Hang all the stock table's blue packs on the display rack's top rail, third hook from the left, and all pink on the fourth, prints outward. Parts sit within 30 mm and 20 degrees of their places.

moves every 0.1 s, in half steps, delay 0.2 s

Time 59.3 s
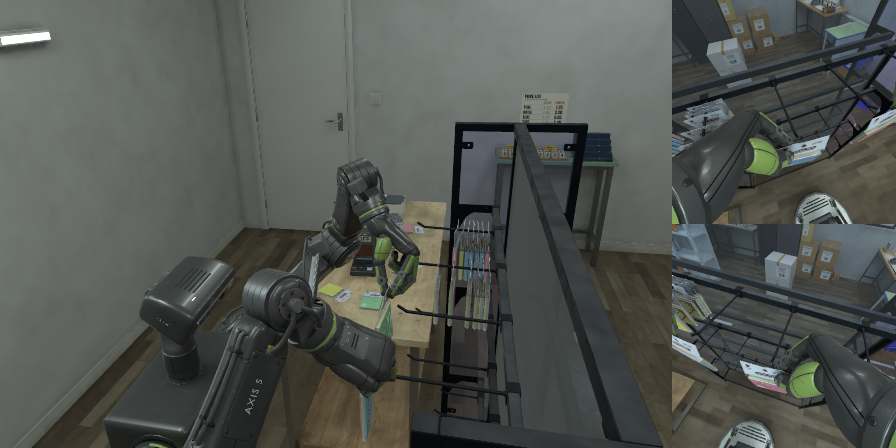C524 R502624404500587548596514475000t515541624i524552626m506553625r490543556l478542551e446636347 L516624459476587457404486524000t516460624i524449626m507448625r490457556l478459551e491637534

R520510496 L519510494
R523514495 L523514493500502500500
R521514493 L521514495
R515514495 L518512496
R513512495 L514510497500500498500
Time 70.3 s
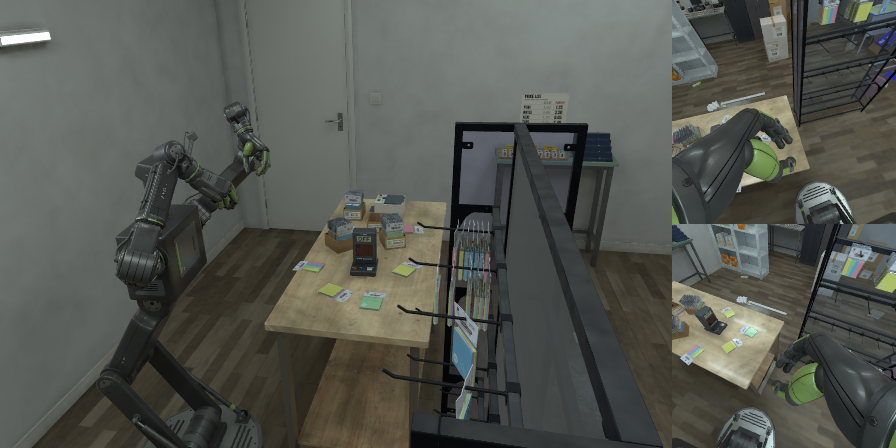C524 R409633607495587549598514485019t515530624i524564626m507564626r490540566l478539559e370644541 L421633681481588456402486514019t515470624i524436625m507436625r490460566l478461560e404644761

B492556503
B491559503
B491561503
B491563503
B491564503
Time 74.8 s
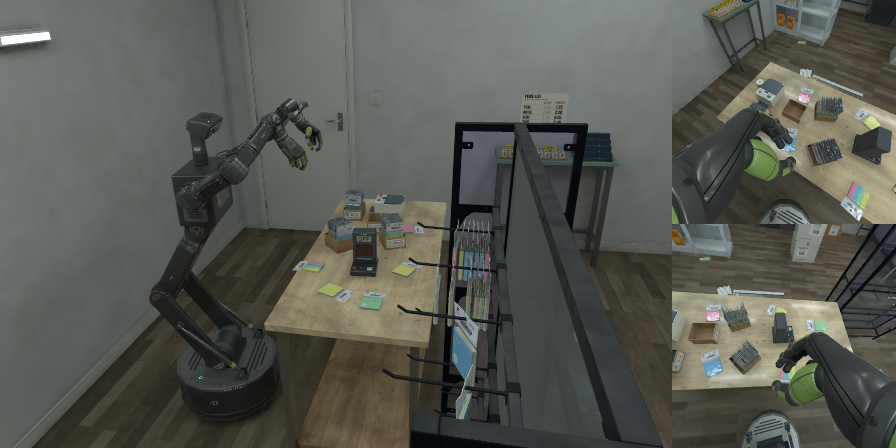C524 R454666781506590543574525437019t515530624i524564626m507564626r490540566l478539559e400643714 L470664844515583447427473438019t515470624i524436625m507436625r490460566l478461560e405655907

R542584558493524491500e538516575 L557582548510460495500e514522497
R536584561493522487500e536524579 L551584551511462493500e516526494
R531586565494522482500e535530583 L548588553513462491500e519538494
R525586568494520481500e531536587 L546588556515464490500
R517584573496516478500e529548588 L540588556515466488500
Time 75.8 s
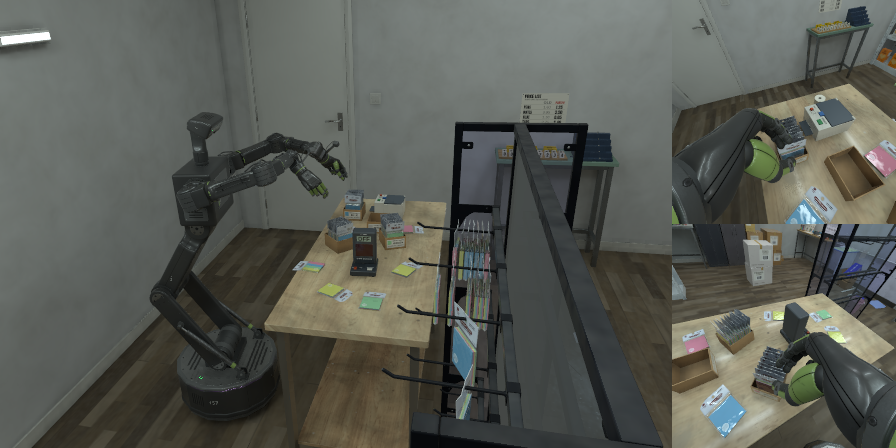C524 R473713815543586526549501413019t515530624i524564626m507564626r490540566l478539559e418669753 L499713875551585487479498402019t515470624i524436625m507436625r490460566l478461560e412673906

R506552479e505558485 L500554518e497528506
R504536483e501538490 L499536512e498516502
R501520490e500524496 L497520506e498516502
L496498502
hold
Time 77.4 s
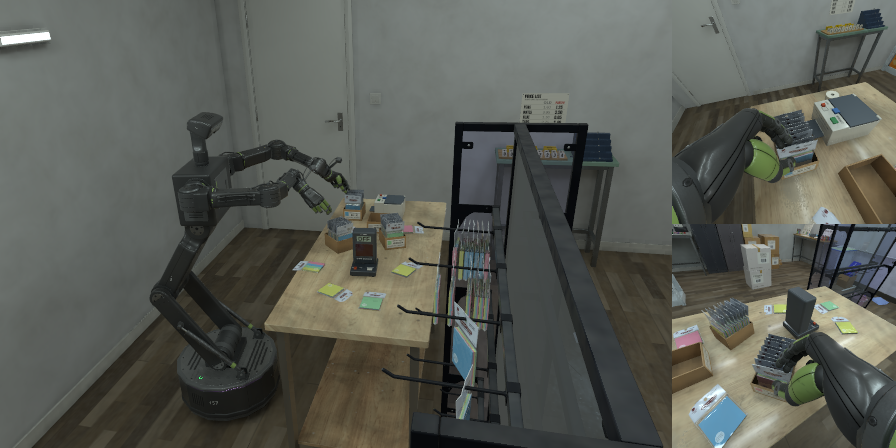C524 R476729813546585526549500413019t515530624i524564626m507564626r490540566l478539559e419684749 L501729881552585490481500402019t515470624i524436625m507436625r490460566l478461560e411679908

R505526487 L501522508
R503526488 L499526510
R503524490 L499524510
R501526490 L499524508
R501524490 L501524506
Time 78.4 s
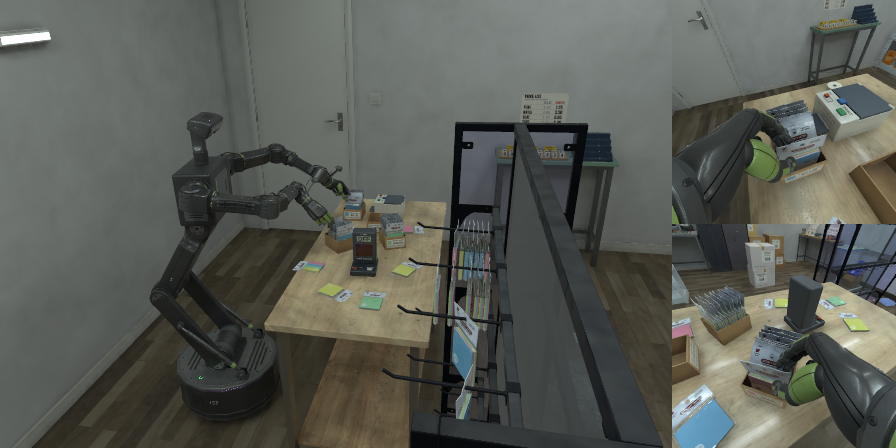C524 R479742807546585527551500414019t515530624i524564626m507564626r490540566l478539559e418694744 L502741886552585488477500403019t515470624i524436625m507436625r490460566l478461560e409684909

hold
R498498498
Rt500503500i500496500m500496500 Lt500498500i500503500m500503500
Rt500504500i500495500m500494500 Lt500496500i500504500m500505500
Ri500494500m500494500 Li500504500
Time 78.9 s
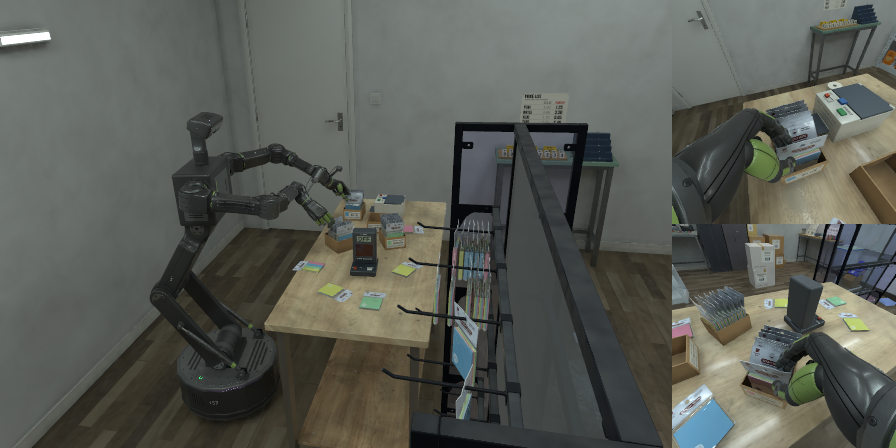C524 R479742807546585527551500414018t515531624i524564626m507563626r490540566l478539559e418694744 L502741886552585488477500403018t515470624i524437625m507437625r490460566l478461560e409684909

Rt500504500i500494499m500494499 Lt500497500i500504500m500505500
Rt499504500i500494499m500494499 Lt500497500i500504500m500505500
Ri500495500m500494500 Lt500497500i500504500m500505500
Rt500504500i500496500m500495500 Lt500497500i500505500m500505500
Rt500504500i500496500 Lt500497500i500505500m500505500
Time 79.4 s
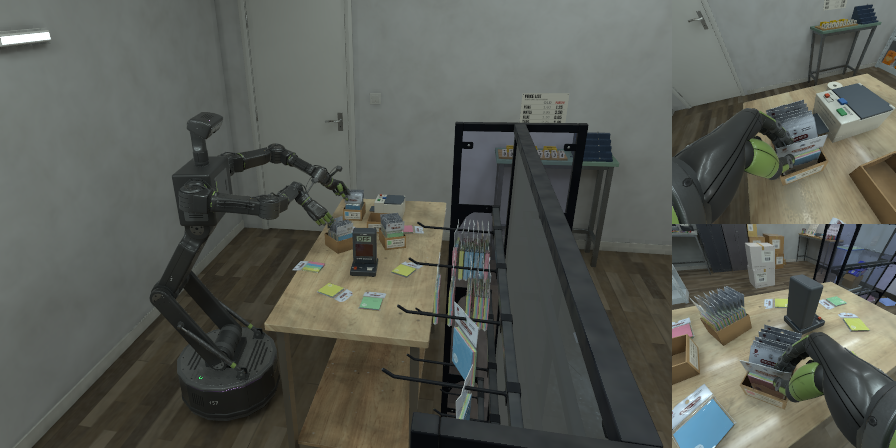C524 R479742807546585527551500414002t515537624i524554625m507553625r490540566l478539559e418695744 L502741886552585488477500403006t515465624i524443625m507445625r490460566l478461560e409684909

Rt500503500m500499500 Lt500497500i500505500
Rt500503499m499498499 Lt500496500
Rt501508497i499497499m499496498r500500497l501500498 Lt500499500i499501500
Rt501511496i498496498m499494497 Lt501495498i499502499m499503498r500500499l501500499
Rr500500497l501501497 Lt501491497i498504498m499505497r500500497l501500497
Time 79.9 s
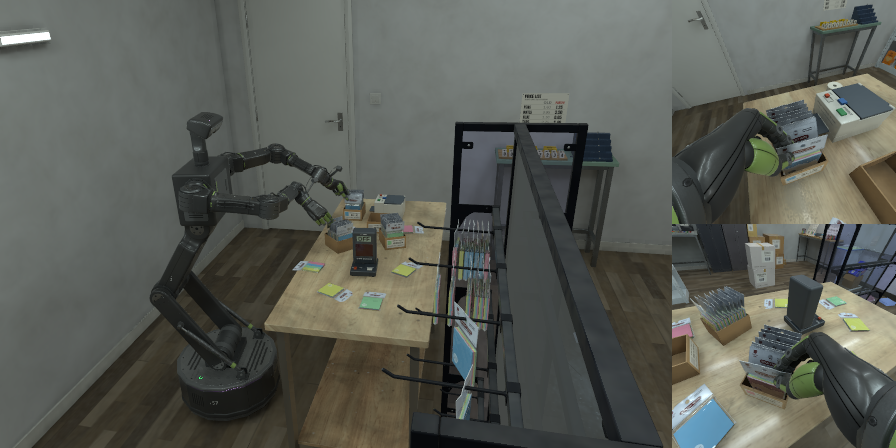C524 R479741807546585527551500414000t515538625i524552626m506551626r490540566l478539559e418694744 L502741886552585488477500403000t515462624i525448626m507449626r490460566l478461560e409684909

Rt501511496i499495498m499493497r500500497 Lt501489496i498505498m499506497
Rr500500497l501500498 Lr500500497l501500497
R498498496r500500497l500500498 Li499505498r500500497l501499497
Rm500494497r500500497l500500498
Lr500500497l500500498
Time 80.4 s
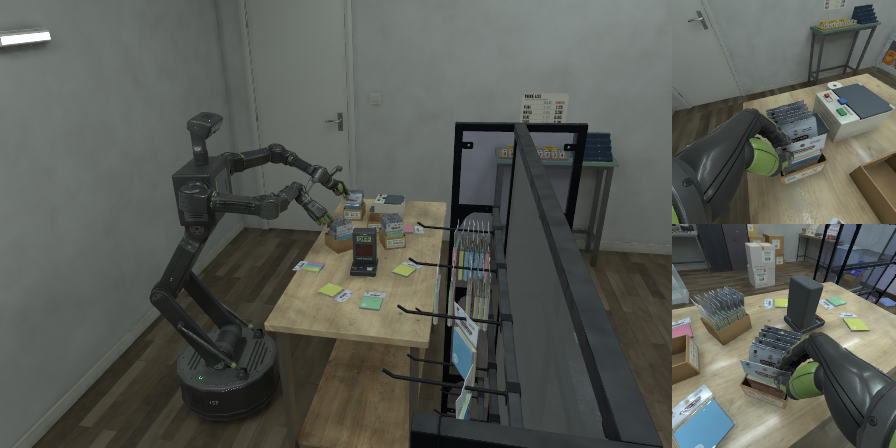C524 R479742807546585527551500414000t515539624i524552625m506550625r490540561l479540555e418695744 L502741886552585488477500403000t515461624i523449625m506450625r490460562l479461556e409684909

R498498496r500501497l500501498 Lr500499497l500500498
hold
hold
Rr500501499l500501499 Lr500499498l500499498
hold
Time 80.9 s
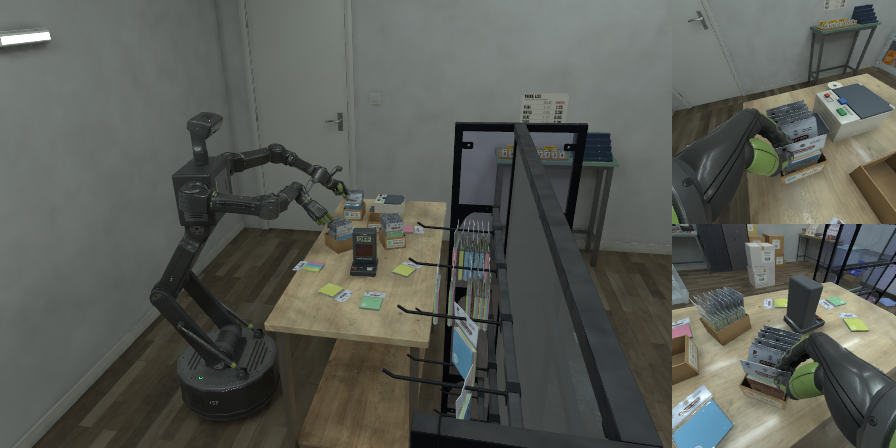C524 R479742807546585527551500414000t515539624i524552625m506550625r490541557l478541552e418695744 L502741886552585488477500403000t515461624i523449625m506450625r490459557l479460552e409684909

R498496498
R498484498i498494498r500501499l500500499 L496484498t500490497r499499499l500499499
R498468500 L496468496
R496448500e504468504 L498448496
R496432500e504458502 L498432496e500474500
R496410498e504452502 L498410496e498460500
R496390498e502444502 L497392494e500472498
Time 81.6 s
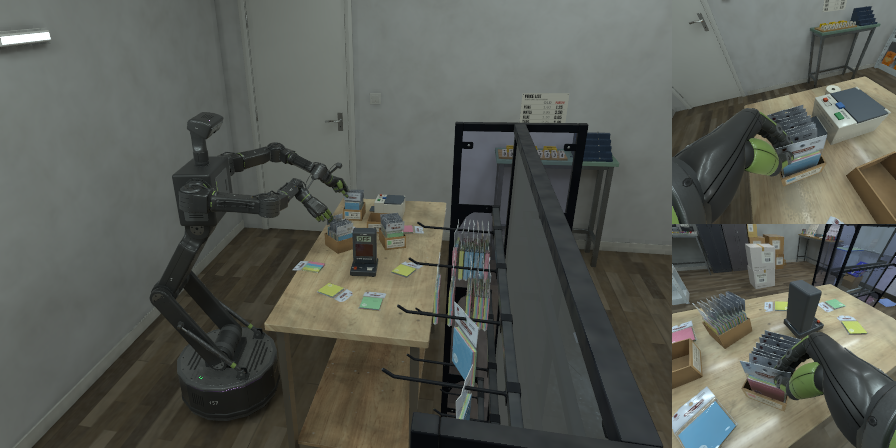C524 R479734807546585527551499414000t515539624i523551625m506550625r490542556l478542551e419689744 L502734886552585488477500403000t515461624i523449625m506450625r490458556l478459551e409681910

R495380488500498504500e499440494 L493382487498504502500e496458498
R493382475501496508500e496438482 L487384475494508503500e496450496
R489390447499494514500e492436459 L481386454488518505500e494456497
R482400423500490520500e481426436 L471400435485526510500e496466496
R471402416502484522500e470414423 L462404425485532510500e492468499
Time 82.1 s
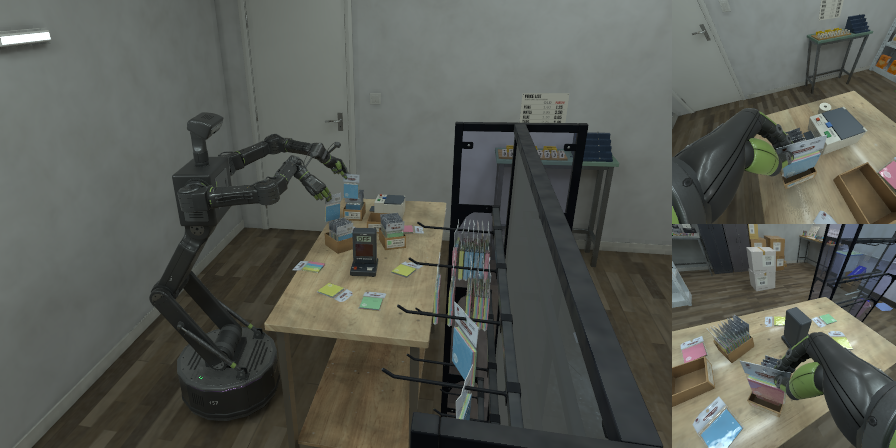C524 R478705804542587528553502415000t515539624i523551625m506550625r490542556l478542551e418672739 L500705882550585483473497404000t515461624i523449625m506450625r490458556l478459551e407669910

R462400419504480520500e464426423 L454404424485536508500e492470499
R450402427504478518500e465450429 L449408429486536505500e490472499
R443404435506476516500e457450432 L443410433488536505500e490472499
R436406440505474512500e451452433 L435412436490538505500e490472499
R430406441507472509500t500511497i499495498r499501500e447458435 L429414439492540503500e490474499
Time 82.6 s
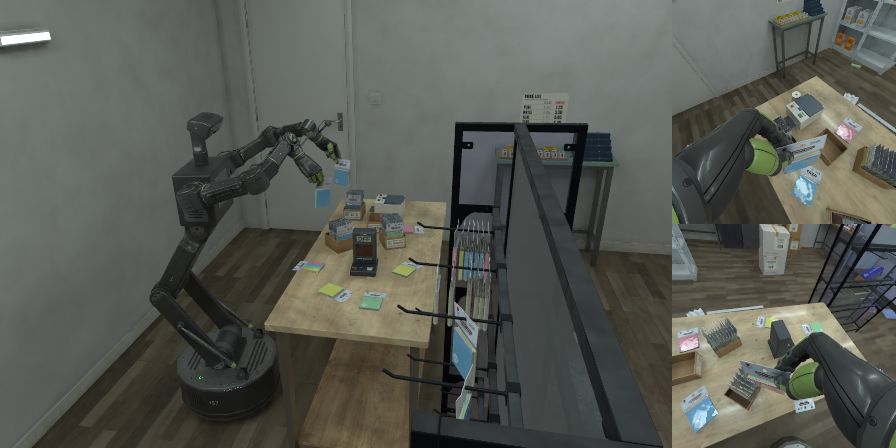C524 R467679784520591535565515426000t515539624i523551625m506550625r490542556l478542551e408654718 L488680862535584459445482418000t515461624i523449625m506450625r490458556l478459551e404661910

R424410443507470505500e441462436 L424418441494542503500e490476499
R418412448508468503500e442472440 L418420442496542500500e490476497
R413418453508466501500e446484445 L412424447498542500500e490476497
R407422453506466497500e438482446 L409426451500542498500e490476497
R403426456505464493500e436486448 L403432456502544498500e488476497
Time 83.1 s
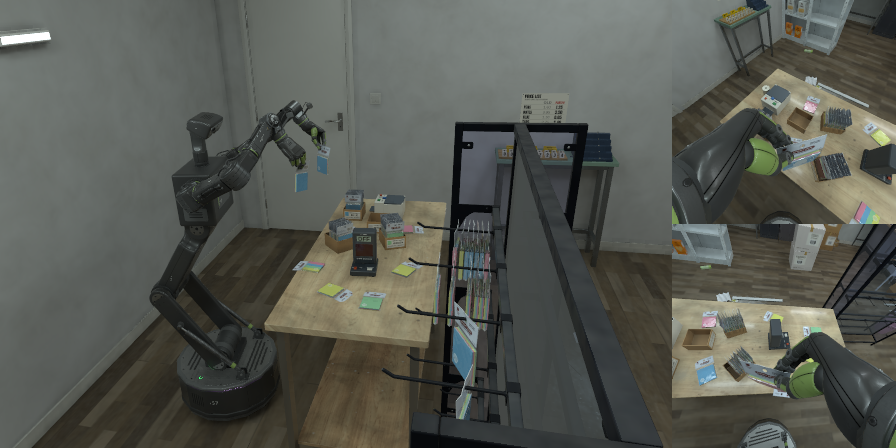C524 R447655770504589545582523448000t514539625i523551625m506550625r490543556l478542551e393645700 L467658846515582445420477445000t515461624i523449625m506450625r490458556l478459551e401654910

R399432458505464493500e445498453 L399436460502544498500
R402444462503464492500 L396440464504544498500
R408454465503468490500 L392444467506546495500
R427466473503474492500 L395454475506542495500
R446474481501480494500 L402464482508538495500
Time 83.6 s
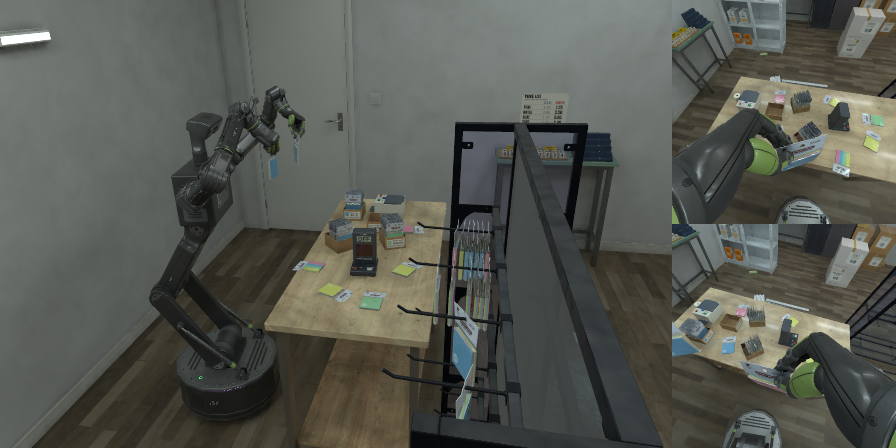C524 R420638759494588548596518479000t514539625i523551625m506550625r490543556l478542551e378644688 L439641835494584446404481481000t515461624i523449625m506450625r490458556l478459551e397647909

R469484491500488496500 L420474488508532495500
R488494497 L441480494504524496500
L468488497502512500500
L488494501500504500500
L498498500
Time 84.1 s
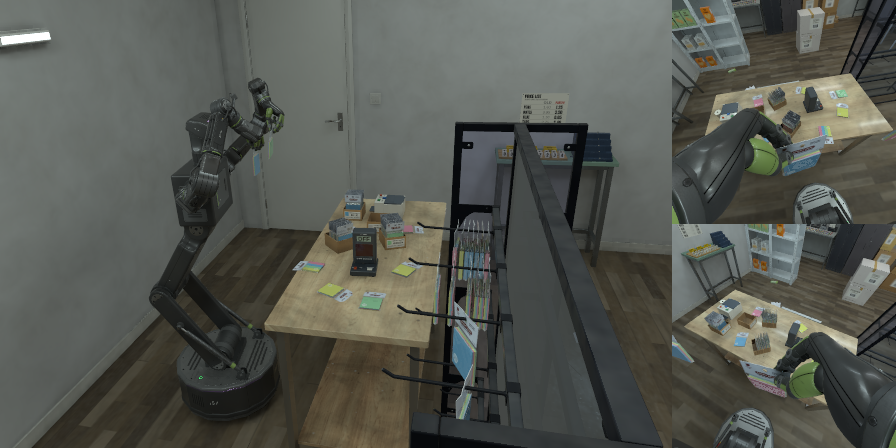C524 R410633755492587548599514491000t514539625i523551625m506550625r490543556l478542551e375645685 L418634831484587454401487509000t515461624i523449625m506450625r490458556l478459551e396643908

hold
hold
hold
R496498502
L496498502
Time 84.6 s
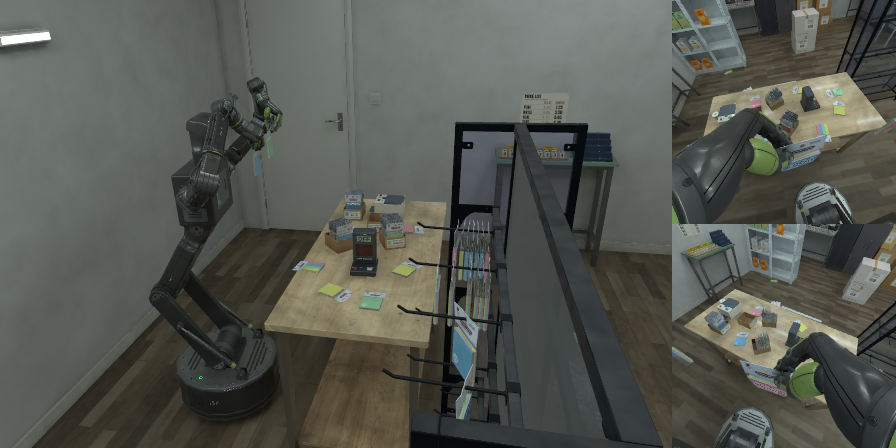C524 R411633755492587548599514491000t514539625i523551625m506550625r490543556l478542551e375645685 L417633831483587454401486510000t515461624i523449625m506450625r490458556l478459551e396644908

R496498502
L496500502
hold
hold
R498498500
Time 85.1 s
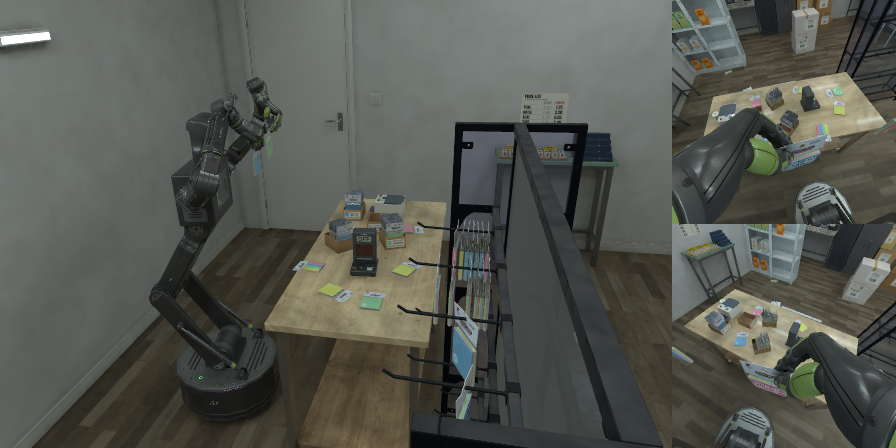C524 R410633755492587548599514491000t514539625i523551625m506550625r490543556l478542551e375645686 L417634831483587454401486510000t515461624i523449625m506450625r490458556l478459551e395644908

hold
hold
hold
hold
B500497500
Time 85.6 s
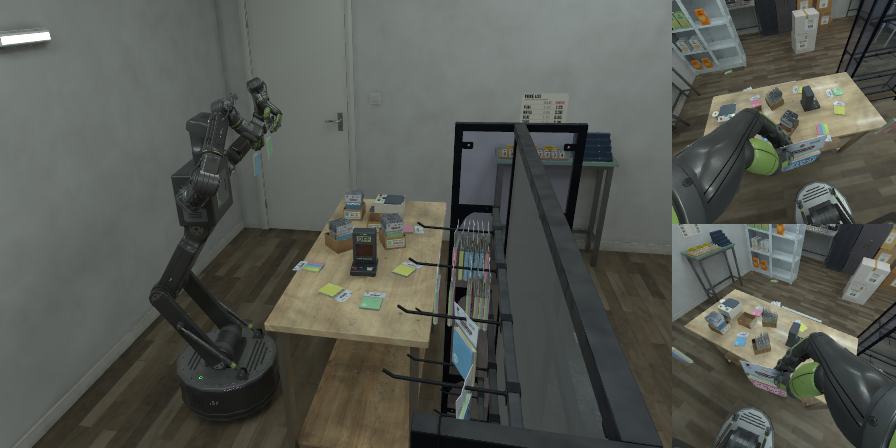C524 R410633755492587548599514491000t514539625i523551625m506550625r490543556l478542551e375645686 L417634831483587454401486510000t515461624i523449625m506450625r490458556l478459551e395644908

Lt499490496m500504498r500499499 B501492499
Rt500511496m500495498 B502486499
B502481499
B503476499
B504471498
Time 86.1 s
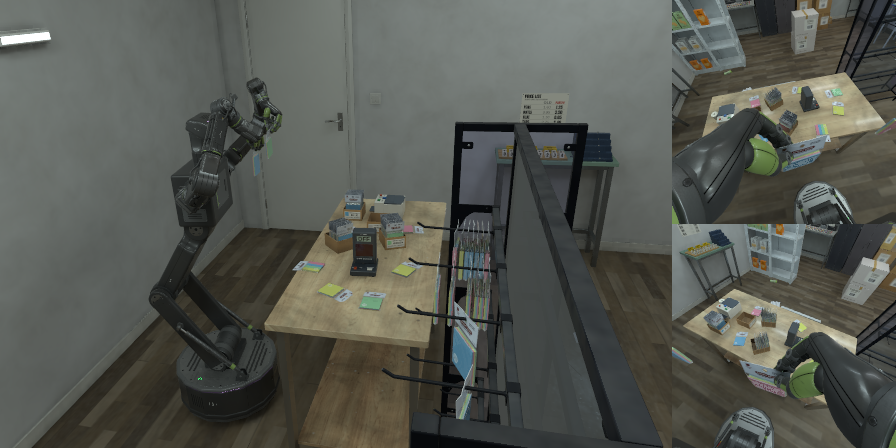C524 R410633752492588548599514490000t514539624i523551625m507551626r490543556l478542551e375645680 L417634828483587454401487510000t514461624i523449625m506449625r490457556l478459551e396644903

B504466498
B504461498
B505457498
B506453497
B506449497
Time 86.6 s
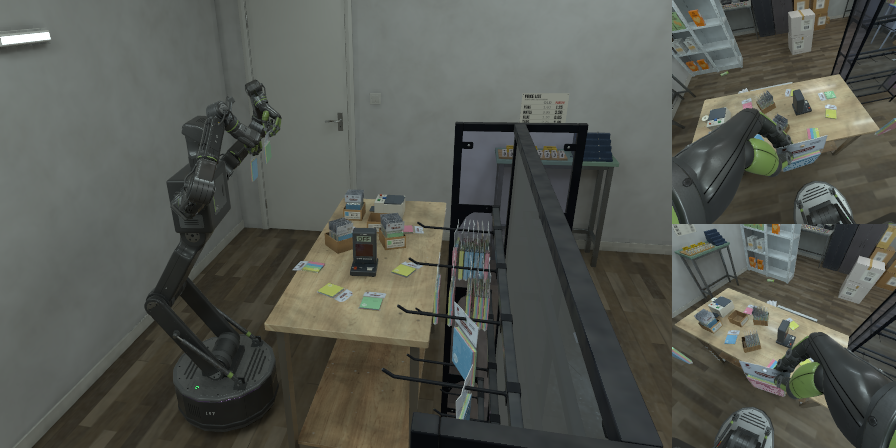C524 R410633733493587548598514490000t514539624i523551625m507551626r490543556l478542551e374645661 L418634809483587454402486511000t514461624i523449625m506449625r490457556l478459551e397644883

B506446497
B507443496
L496496498 B507441496
B507438496
B508437496
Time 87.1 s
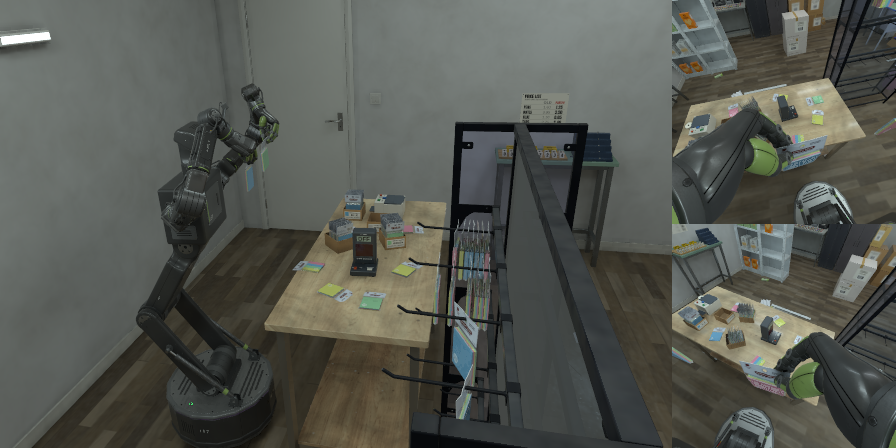C524 R410633702493587548598514488000t514539624i523551625m507551626r490543556l478542551e373645630 L418634778482587455402486512000t514461624i523449625m506449625r490457556l478459551e398644852

B508435496
B508434496
B508434496
B508434496
B508434496
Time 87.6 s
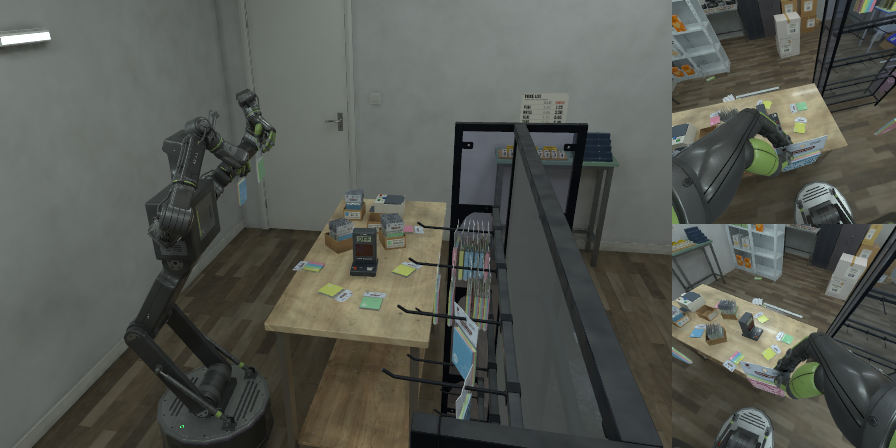C524 R409633666494587548598514487000t514539624i523551625m507551626r490543556l478542551e371645594 L418634741482587455402486514000t514461624i523449625m506449625r490457556l478459551e400644816

B507436496
B507437497
B507439497
B507441496
B507444496
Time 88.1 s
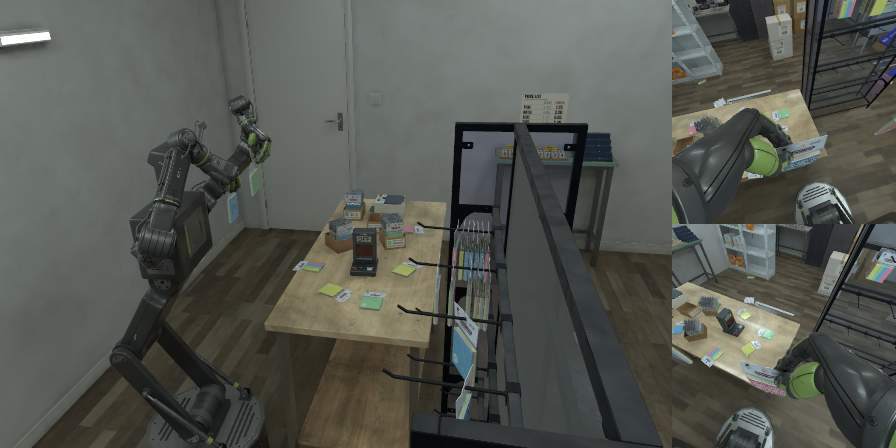C524 R407633629495587548598514486000t514539624i523551625m507551626r490543556l478542551e368645559 L417633705481587455402486515000t514461624i523449625m506449625r490457556l478459551e400644780

B507447497
B506450497
B505454497
B505458498
R495498505500500500500t501511496m499494497 L497498505500500500500t501490497i499504499m499505498 B505462498
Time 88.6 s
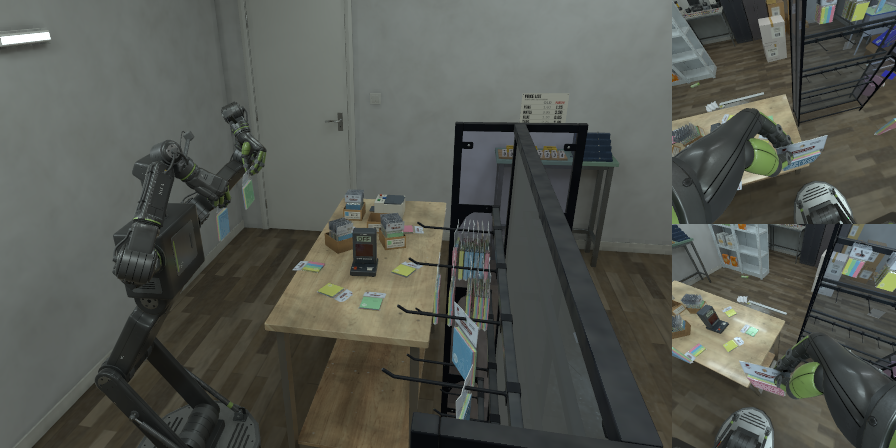C524 R406633599495587549598514484000t514539624i523551625m507551626r490543556l478542551e365645530 L417634674480587456402486516000t514461624i523449625m506449625r490457556l478459551e400644750

Le494496503 B504467498
B503472498
R499496506 B503477499
B502482499
B501488499
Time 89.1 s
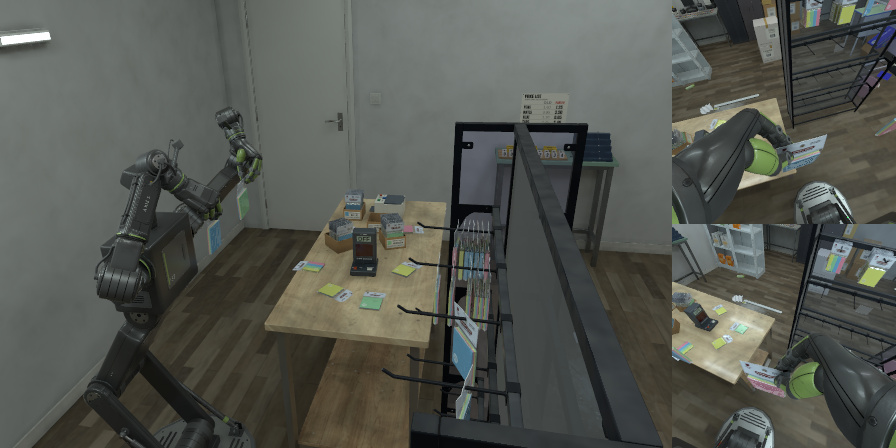C524 R404633579495587549598514484000t515539624i523551625m507550626r490543556l478542551e364645512 L416633655480587456402486517000t514461624i524449626m506449625r490457556l478459551e399643733

B501493499
hold
B503496500
B506492500
B510486500
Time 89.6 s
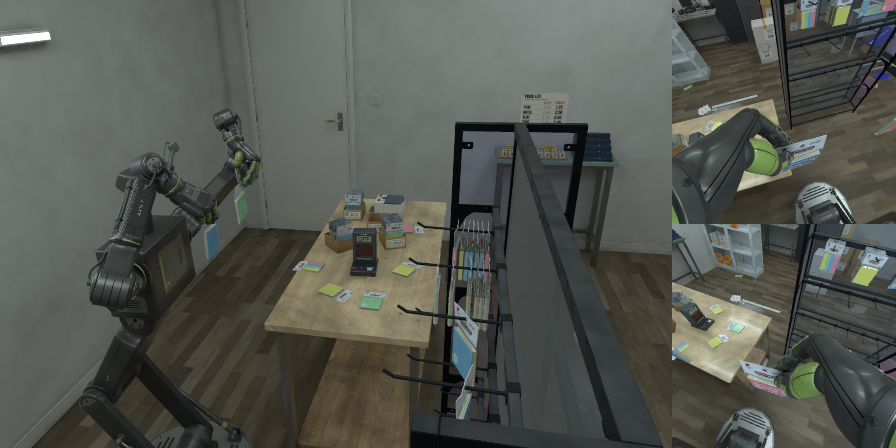C524 R404633575496587549598514483000t515539624i523551625m507550626r490543556l478542551e364645508 L416633650480587456402486517000t514461624i524449626m506449625r490457556l478459551e400643729

B513481499
B516476499
B520471498
B523467498
B525463498
